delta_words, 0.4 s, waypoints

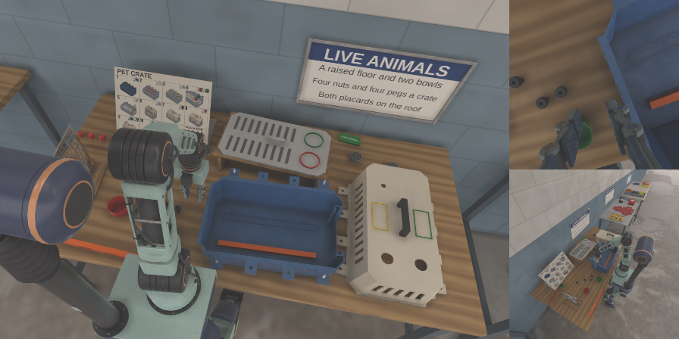R -158 1001 607, -5 100 1, 96 6 -26, 36. Base. Camera 1192, 4 81 58, 100 -5 0

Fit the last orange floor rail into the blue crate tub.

R left 123 down 10 near 5 tipaway 1 ccw 26 tipright 1
